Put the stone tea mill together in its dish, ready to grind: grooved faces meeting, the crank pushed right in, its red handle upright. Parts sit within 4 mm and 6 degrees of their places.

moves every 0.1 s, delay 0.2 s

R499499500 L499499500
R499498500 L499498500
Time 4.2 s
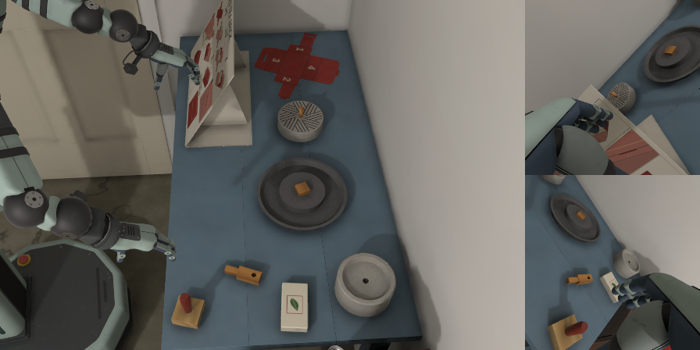C552 R442728384500600500597500522080t513490603i518589604m503590605r489590602e376653417 L447721499500600500402500478080t513510603i518411604m503411605r489410602e355653510

R499493500e501495500 L499494501e502495500
R498487501e501488500 L498487501e502488500
R498482501e502482500 L498482500e502482500
R498477500e501480500 L498478500e502480500
R499473500e499479500 L499473500e500479499
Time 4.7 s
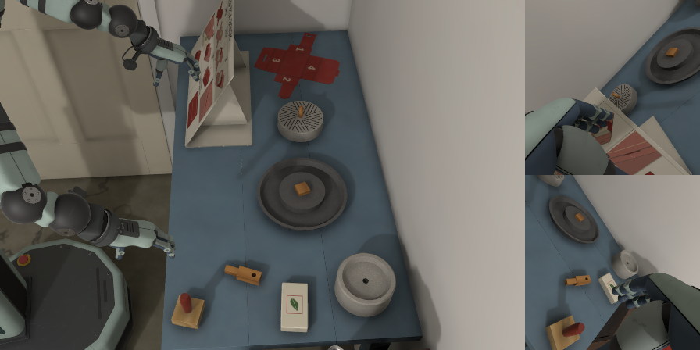C552 R442724384500600500597500522080t513490603i518589604m503590605r489590602e375651417 L447717499500600500402500478080t513510603i518411604m503411605r489410602e355651510

R499475500e499479500 L499475501e501480500
R499477500e500480500 L499477501e501480500
R499480501e502481500 L499480500e502481500
R499480501e502481500 L499480500e502481500
R499479500e501480500 L499480500e502481500
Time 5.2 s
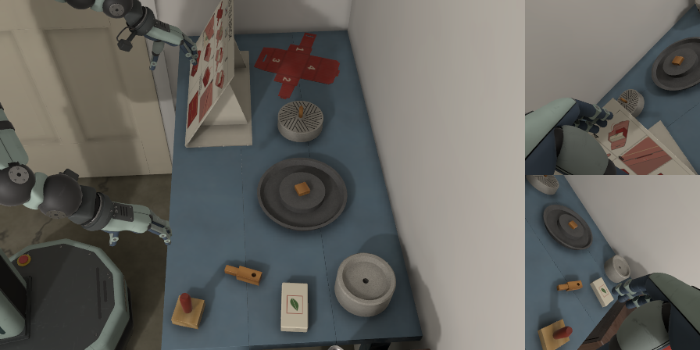C552 R442711384500600500597500522080t513490603i518589604m503590605r489590602e375639417 L447704499500600500402500478080t513510603i518411604m503411605r489410602e355639510

R499480500e502480500 L498480501e502480500
R498479500e501480500 L498478501e501480500
R498480500e501480500 L499479500e502481500
R499479500e502480500 L499480500e502481500
R499479501e502480500 L499480500e502480500
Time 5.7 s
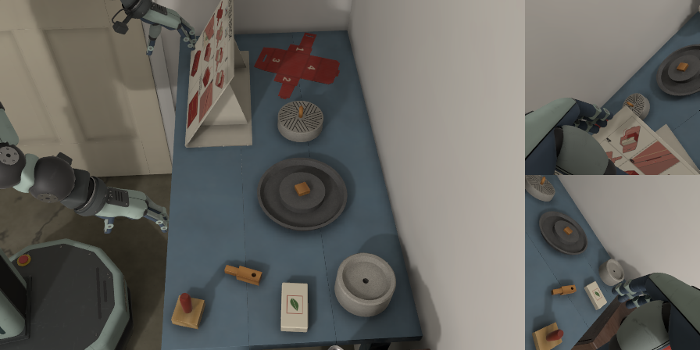C552 R442700384500600500597500522080t513490603i518589604m503590605r489590602e375628417 L447693499500600500402500478080t513510603i518411604m503411605r489410602e355628510

R499478501e501479500 L499478501e501480500
R498479500e501480500 L498479501e502480500
R498478500e501480500 L498478500e501480500
R499480500e502481500 L498480500e502481500
R499484501e504482500 L499485500e503482501
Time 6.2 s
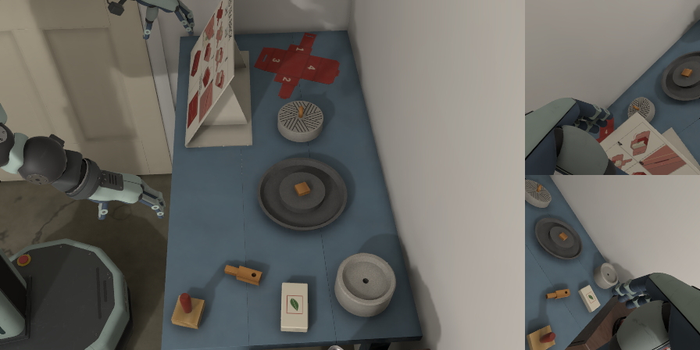C552 R442688384500600500597500522080t513490603i518589604m503590605r489590602e375614417 L447681499500600500402500478080t513510603i518411604m503411605r489410602e355614510

R499491501e505487500 L499491501e504487501
hold
hold
R498499500
hold
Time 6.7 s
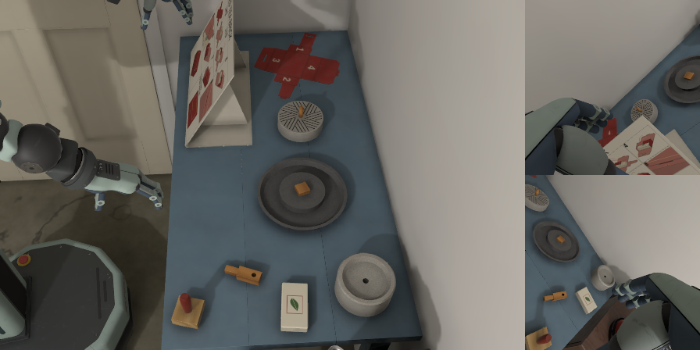C552 R442684385500600500597500522080t513490603i518589604m503590605r489590602e376609417 L447677499500600500402500478080t513510603i518411604m503411605r489410602e356609510

R498498500
B501501499
B503504495
B508510489
B514518482
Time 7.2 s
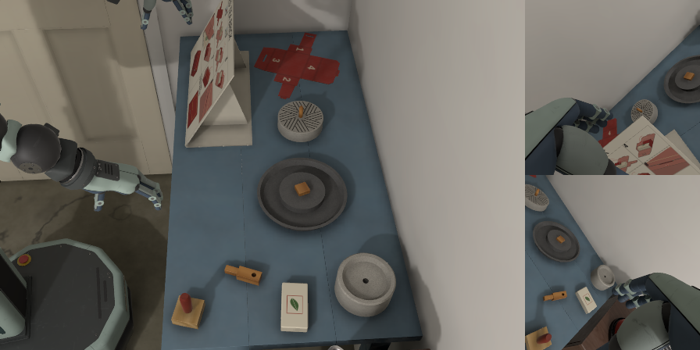C552 R442684384500600501598500522080t513490603i518589604m503590605r489590602e376609418 L448677499500600500402500478080t513510603i518411604m503411605r489410602e356609511

B519525475
B524530469
B528535463
B532540458
B536544453
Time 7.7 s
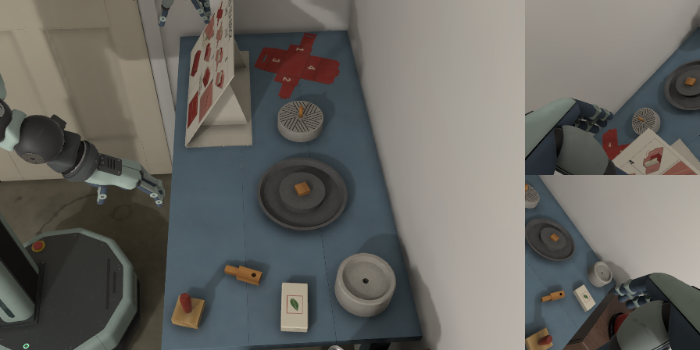C552 R443683388500600500599500513080t513490603i518589604m503590605r489590602e379609425 L459677501500600500401500487080t513510603i518411604m503411605r489410602e367609520

B539547449
B542550446
B544552444
B544553443
B544553442
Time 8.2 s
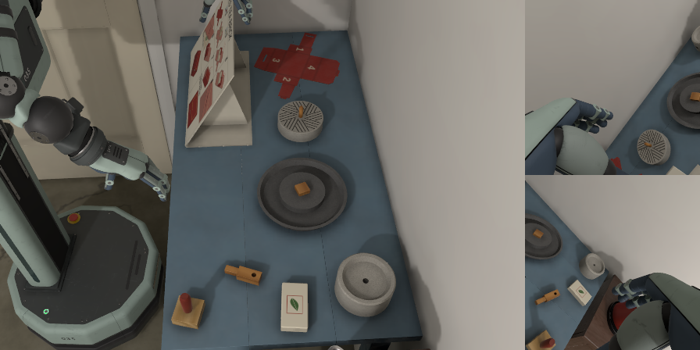C552 R446683394501600500600500492080t513490603i518589604m503590605r489590602e392609445 L485677502500600500400500508080t513510603i518411604m503411605r489410602e401609540

B544553443
B544552444
B542550446
B539548449
B536544453
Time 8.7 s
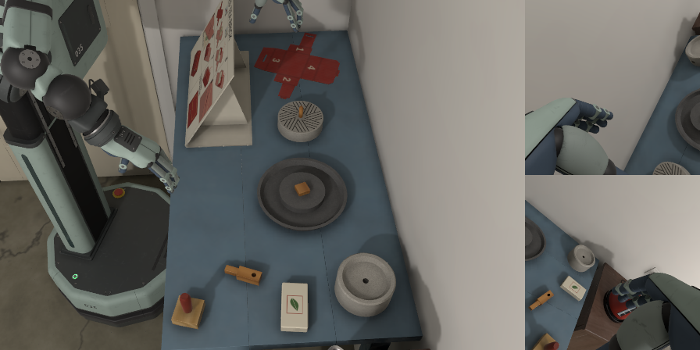C552 R450683400500600500596500471080t513490603i518589604m503590605r489590602e409609461 L512677497500600500404500529080t513510603i518411604m503411605r489410602e438609552

B532540458
B528535463
B523529469
B519523475
B514518482
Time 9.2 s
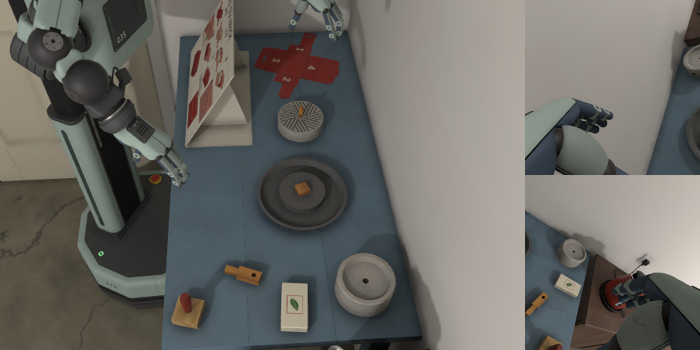C552 R454683404500600500591500458080t513490603i518589604m503590605r489590602e420609469 L529677491500600500410500543080t513510603i518411604m503411605r489410602e461608556

B509511488
hold
hold
hold
hold
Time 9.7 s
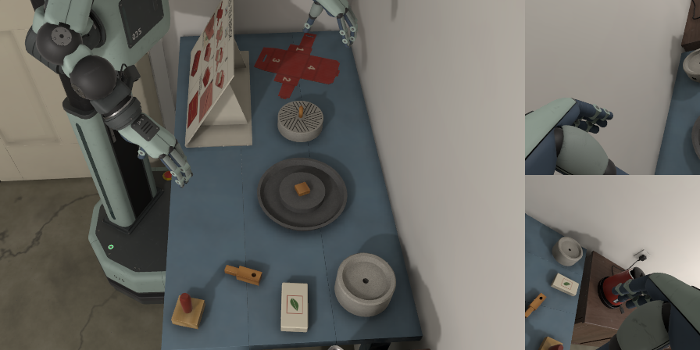C552 R455683404500600500588500453080t513490603i518589604m503590605r489590602e426609472 L534677488500600500412500547080t513510603i518411604m503411605r489410602e472608556

hold
hold
hold
hold
hold
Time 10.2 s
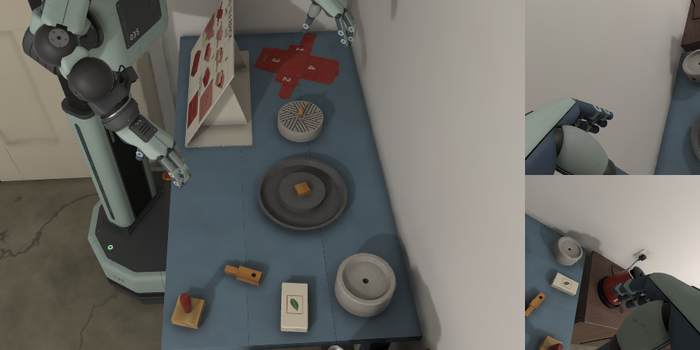C552 R455684404500600500588500453080t513490603i518589604m503590605r489590602e426609472 L534677487500600500412500547080t513510603i518411604m503411605r489410602e472609556

R502505507501500499500 L498504504499499501500
R508511515503500499500 L498511508497498502500
R515518524505500498500 L500518513496496502500
R519524532506500497500 L500523517495495503500
R521528537507501497500 L498528520493494504500
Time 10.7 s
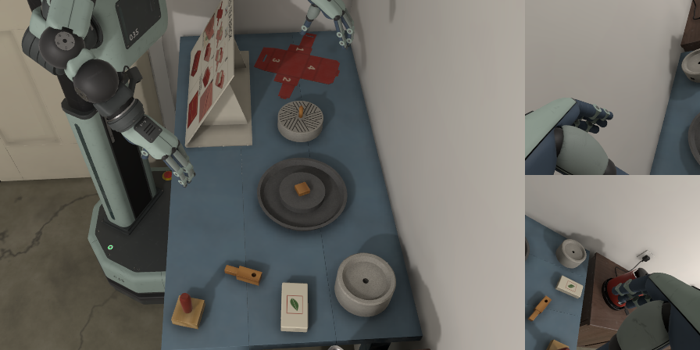C552 R457687408502600503588500453080t513490603i518589604m503590605r489590602e427609473 L533680489498600498411499545080t513510603i518411604m503411605r489410602e473609558

R522530538508501497500e509505505 L497532522492493504500
R523531539509500497500e500500497 L497535523492493504500
R523531538508500496500e498499492 L496535523492493504500
R522531538508501496500e502502490 L496535522492492503500
R522531538508501496500e505504485 L497536522491492503500
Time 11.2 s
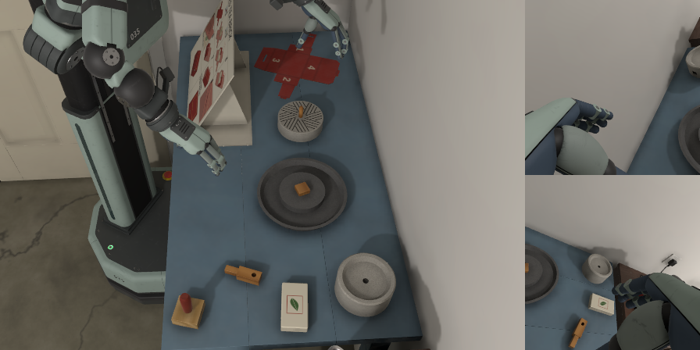C552 R470703428507598518588502453080t513490603i518589604m503590605r489590602e431611476 L533697500492598484406498534080t513510603i518411604m503411605r489410602e480611567

R523531538508500497500e509508483 L497536523491492503500
R523531538508500497500e514513483 L497536523492492503500
R523531538508501496500e520518487 L496536523491492503500
R523531538508501496500e522521486 L496535523491493503500
R523531539508501496500e524525488 L496535523491493502500
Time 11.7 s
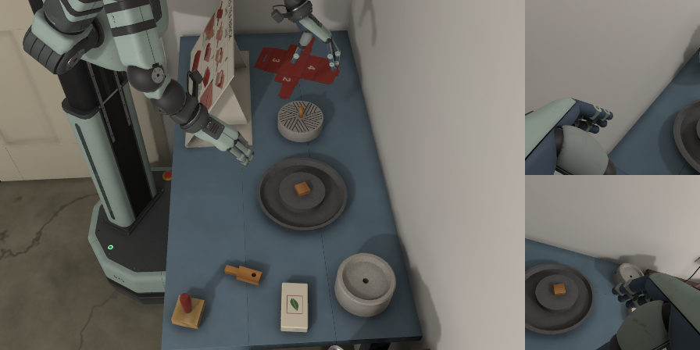C552 R484721449514594532588504452080t513490603i518589604m503590605r489590602e435614469 L531717511490594467402497520080t513510603i518411604m503411605r489410602e491620577

R522531538508501496500e524528487 L496536523491492502500
R522532538508501496500e525531490 L496536522491492502500
R522531537509501496500e524534488 L496535522491492501500
R522531537508501497500e524537493 L495536522491492501500
R522531538508501497500e522540493 L495536522491493501500
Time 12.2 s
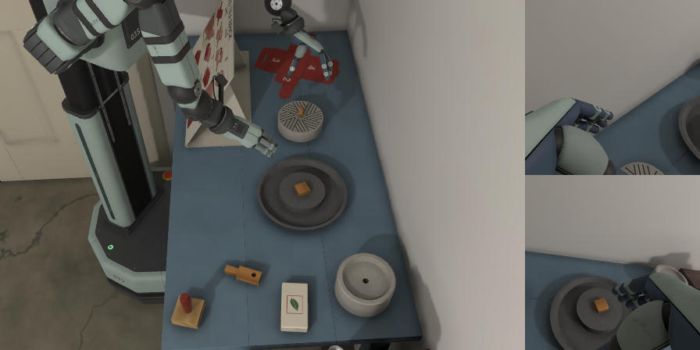C552 R498740473521585548587505452080t513490603i518589604m503590605r489590602e450632461 L530738524493585448400494504080t513510603i518411604m503411605r489410602e504641594

R522532538508501496500e521544493 L496536522491493501500
R522532537508501496500e519546497 L496535522490492500500
R522531537508501496500e515549495 L495534521490492500500
R522531536508501496500e513551501 L496533521491492500500
R521529533508501496500e509549501 L496529518492493499500
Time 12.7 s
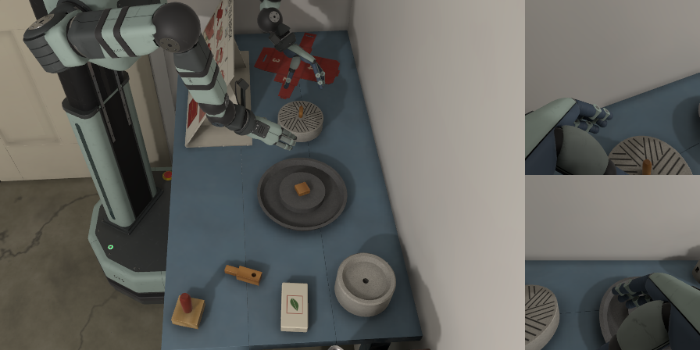C552 R511756492526577558587507451080t513490603i518589604m503590605r489590602e459650459 L528756535499576435401492492080t513510603i518411604m503411605r489410602e506661606

R518526531507501497500e506546503 L496524515493494499500
R513519523505501498500e503536504 L497517511495496499500
R508512516503500498500e501523506 L497511506497497499500
R503506508e501512505 L497505503
Re501505503
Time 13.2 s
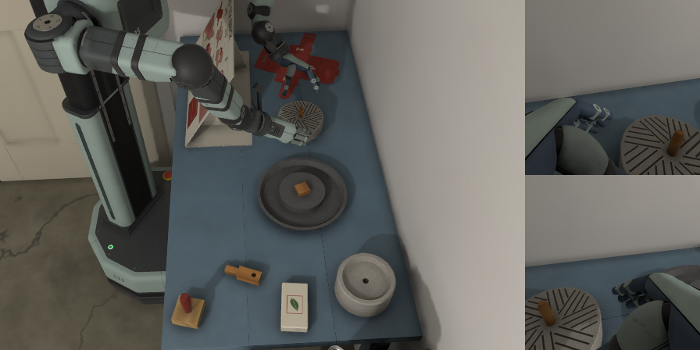C552 R522770509531567567587509451080t513490603i518589604m503590605r489590602e463676461 L528770543508567426402491482080t513510603i518411604m503411605r489410602e505681609

hold
hold
hold
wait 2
R498498499 L498499499
hold
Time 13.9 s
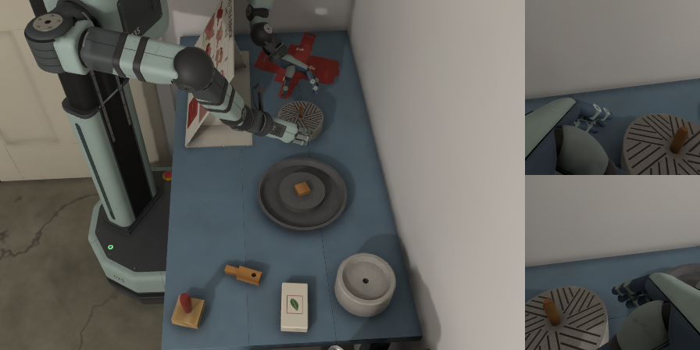C552 R522770509531567567587508451080t513490603i518589604m503590605r489590602e463677461 L527770543508567426402492481080t513510603i518411604m503411605r489410602e505682609

hold
L498499500
hold
R497499500 L495497500
R494499501 L491495499
R494504502 L490500499
R497513502e498519496 L492512499
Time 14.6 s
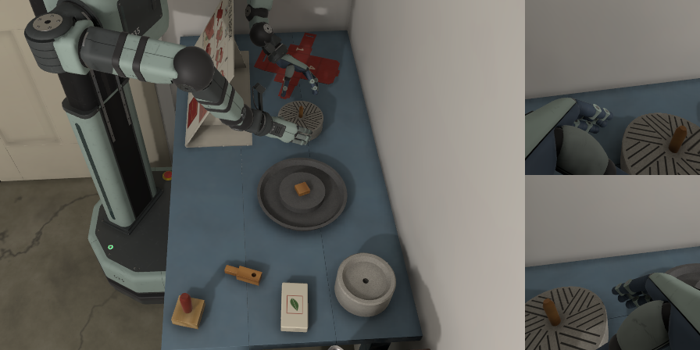C552 R521770509531567567587508451080t513490603i518589604m503590605r489590602e463676461 L526769543508567426402491482080t513510603i518411604m503411605r489410602e505682609

R499520501e496526494 L496520498
R499521500e497524500 L498522497
R499515504t500501500r500498500 L499516495t500499500r500503500
R500506510t500508502i500496501m500497500 L497507491t500492502i500504501m500502500
R500500514t500501500i500499500m500499500r500499500 L496500487t500499500i500501500m500501500r500501500
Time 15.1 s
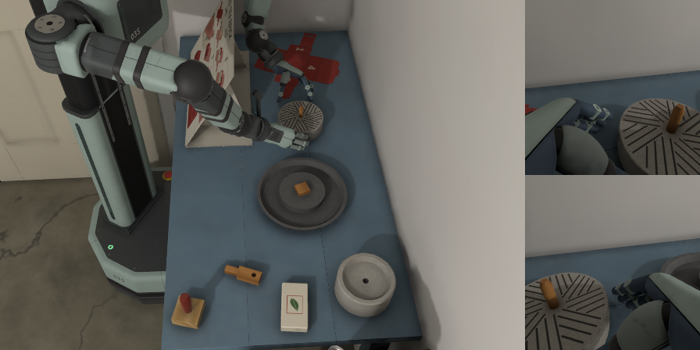C552 R520778510531567567587509451080t513490603i518589604m503590605r489590602e462687461 L524778542508567426402491482080t513510603i518411604m503411605r489410602e506690604

R500500515t500500501i500499500m500498500r499498500e499511502 L496499485i500501500m500502500r500501500
R501500516501500500500t501498500i501498501e498512501 L496499484t500502500r500499500
R501499518i502494503e499508505 L496499482499501500500t500501500i502505502r500501500
R501499519t502502501i503491504r499498501 L496499483i503509503r500499500
Rt503504502i504491504r499497501 L497499485i504512505m502505501r500501500
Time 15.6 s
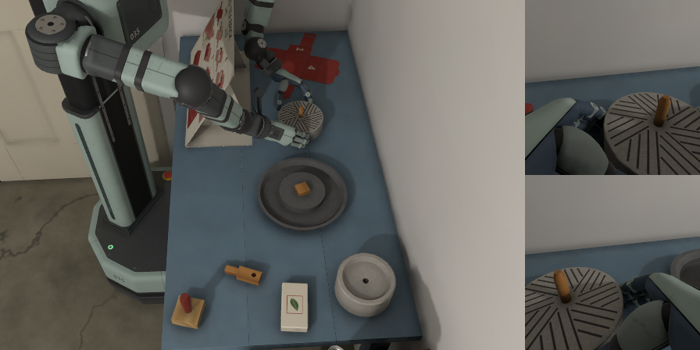C552 R521779515533568566586507450080t511489603i515594602m502589605r490589602e462690462 L523779537510568427402492479080t513508604i514405601m502410605r490412602e507692599

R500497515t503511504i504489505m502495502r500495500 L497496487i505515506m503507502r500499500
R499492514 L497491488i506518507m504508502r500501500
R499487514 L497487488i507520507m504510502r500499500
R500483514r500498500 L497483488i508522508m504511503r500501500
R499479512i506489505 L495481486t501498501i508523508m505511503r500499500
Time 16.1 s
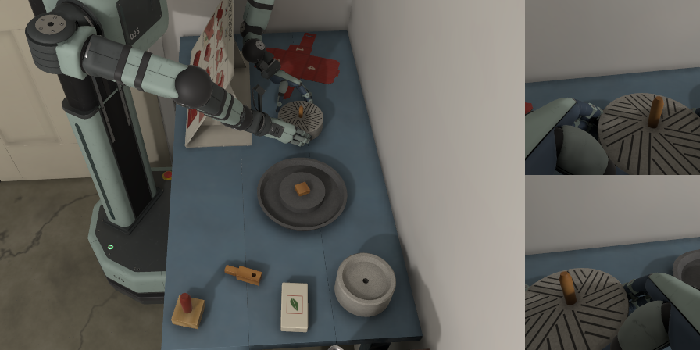C552 R522779516533568565585507449080t507489603i512596601m500592604r490584602e462689462 L523778536511568428403492477080t512509604i511404600m500407604r490412602e508692599

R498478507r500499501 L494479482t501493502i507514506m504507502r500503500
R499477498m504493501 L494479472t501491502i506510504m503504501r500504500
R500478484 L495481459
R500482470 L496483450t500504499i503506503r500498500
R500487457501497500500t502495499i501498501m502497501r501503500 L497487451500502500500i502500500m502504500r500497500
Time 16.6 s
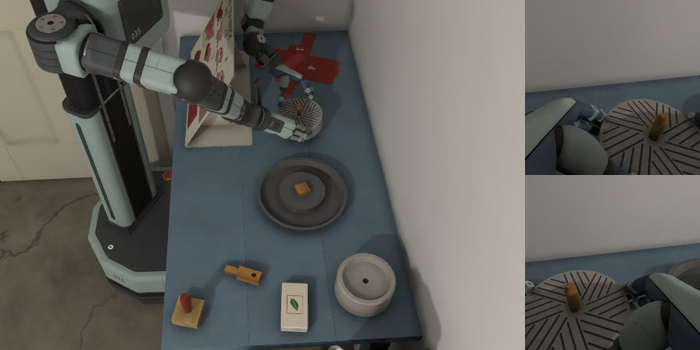C552 R522769513533568566586508449080t509495605i515592603m501592604r488585602e462680456 L523769530511567427403491478080t512503605i514409603m501409605r489415602e510685597

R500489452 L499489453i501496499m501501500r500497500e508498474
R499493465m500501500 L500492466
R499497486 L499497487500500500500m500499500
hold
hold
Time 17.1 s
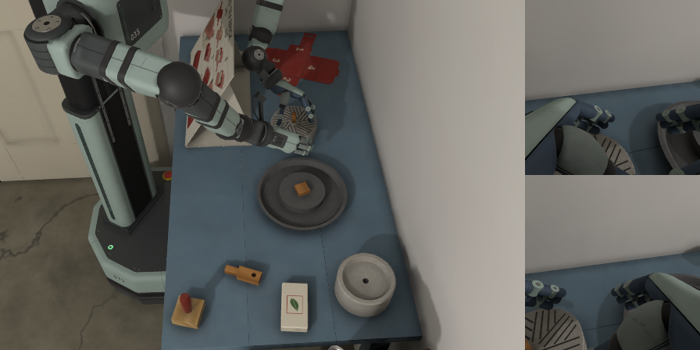C552 R522764494531567568587509452080t513493604i517587605m504587606r489587602e458674446 L522764508509567426402491480080t512508604i518415605m504413606r489412602e513684586

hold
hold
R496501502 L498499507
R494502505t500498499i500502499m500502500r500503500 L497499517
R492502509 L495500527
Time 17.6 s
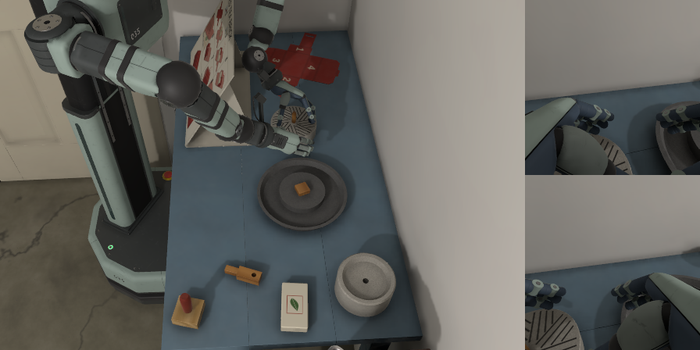C552 R522764494531567568587509452080t513492604i517587605m504587605r490588602e458674446 L522763508509567426402491480080t512509604i518413605m504413605r489412602e513683587

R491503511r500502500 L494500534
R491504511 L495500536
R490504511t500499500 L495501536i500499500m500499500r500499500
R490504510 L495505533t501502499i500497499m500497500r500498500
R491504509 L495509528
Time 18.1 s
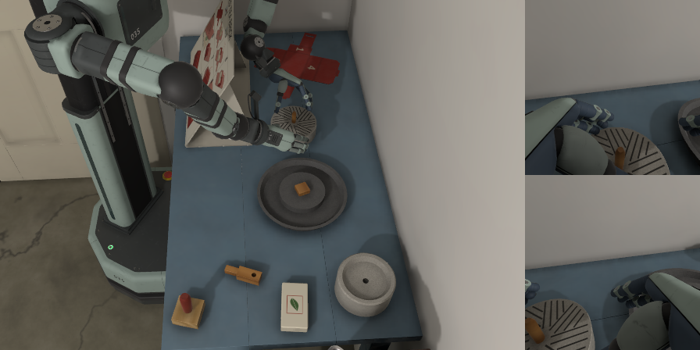C552 R519766499531567568587509452080t513490603i517585605m504589605r489590602e459675448 L521764522509567426402491480080t512509604i518413605m504413605r489412602e511683595

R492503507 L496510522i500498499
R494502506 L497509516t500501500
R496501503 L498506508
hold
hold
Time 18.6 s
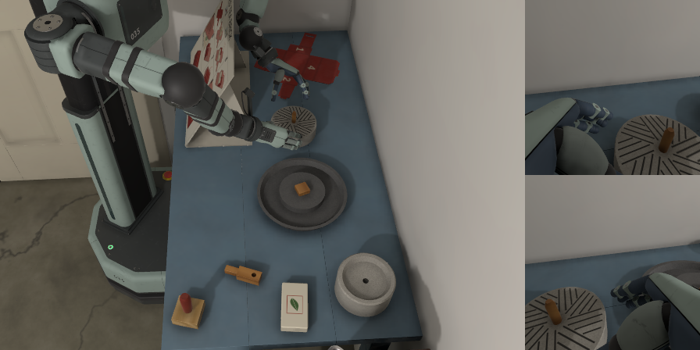C552 R515768504531567568587509452080t513489603i517585605m504589605r489590602e460677450 L520768537509567426402491480080t513511603i518411604m504410605r489410602e507685604

hold
R500505500 L498504499
R500511501 L497510499
R501516502 L497515498
R502518502 L497517497
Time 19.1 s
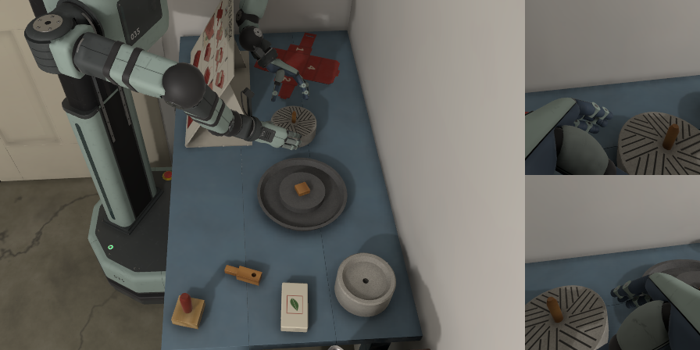C552 R515769504531567568587509452080t513489603i517585605m504589605r489590602e460678450 L520769537509567426402491480080t513511603i518411604m504410605r489410602e507686604

R501518503 L497517496500501499500
R500515504t500502501i500502500m500499500r500498500 L497514495t500498501i500502501m500502500r500502500
R500508509t500504501i501500500r500497500 L497507490500500500500t500497501i500504502m500501500
R501502515t500511503i500495501m500497500 L496501484t500492502i500507502m500503500
R501501519t500501500i500501500m500499500 L496499481t500497501i500502501m500499500r500501500
